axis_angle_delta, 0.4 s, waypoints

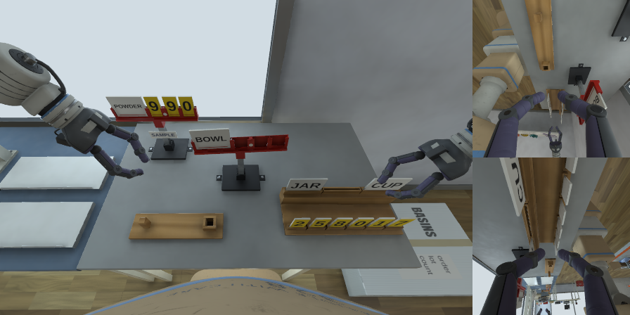R 331 -379 211, -9 51 -86, -100 -3 8, 20, tips 0 -18 146, 0 18 147. L 347 215 281, -8 -50 -86, 100 -3 -8, 20, tips 0 19 146, 0 -18 146. Base. Head 0 53. Camera 91 -1 647, 60 0 -80, 0 -100 0

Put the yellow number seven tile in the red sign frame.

right position: -3.7 -10.7 -3.8; rotation: -0.70 -0.71 0.03 0.6; gripper: 2.0; index: 0.0 0.0 0.0
left position: 0.0 0.0 0.0; gripper: 2.0; index: 0.0 0.0 0.0
